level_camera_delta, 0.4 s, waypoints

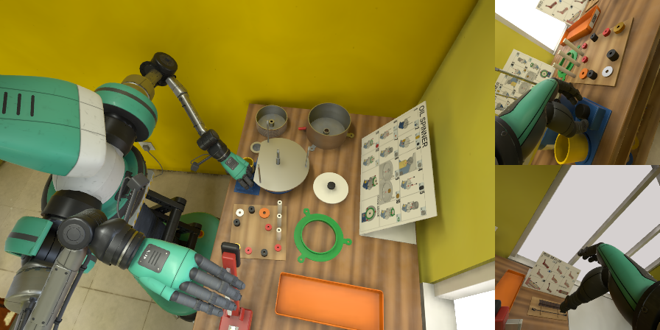R -107 558 97, 46 87 -19, 80 -50 -32, 96, tips 15 -12 123, 21 106 124, 4 106 125, -13 107 122, -28 104 102. L -104 1073 547, 24 97 5, -67 13 73, 41, tips 15 -19 124, 24 -75 126, 7 -74 126, -10 -40 66, -21 -39 60. Base. Camera 1129, -7 86 50, 100 8 0

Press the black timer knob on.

R500501500 L500503500500500500495t500497500i500505500m500504500l500500500 B500500500
